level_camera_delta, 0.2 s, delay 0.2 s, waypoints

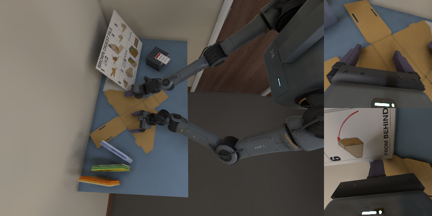R -198 979 489, -85 53 2, 53 85 1, 0. L -147 987 304, -81 59 3, 4 -1 100, 94. Base. Camera 1828, 2 93 38, 100 -2 0

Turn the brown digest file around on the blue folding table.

R503502512501500500500 L509520500499500495500 B500500500
